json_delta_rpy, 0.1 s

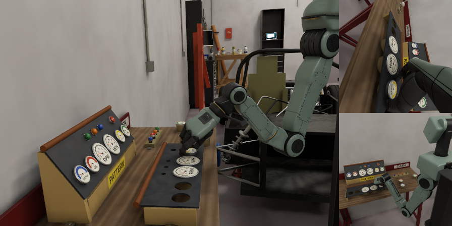R 608 164 71, 41 -40 -82, 69 73 -1, 40, tips 19 15 149, 19 95 150, 8 52 81, -13 50 72. Base. Camera 629 1192 450, 5 -97 -23, -100 -3 -5

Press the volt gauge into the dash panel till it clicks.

{"arm": {"position": {"x": 0.0, "y": 0.0, "z": 1.9}, "grip": 0.33, "middle": {"middle_x": 0.0, "middle_y": 0.1, "middle_z": 1.7}, "ring": {"ring_x": 0.0, "ring_y": -0.5, "ring_z": 2.3}}}
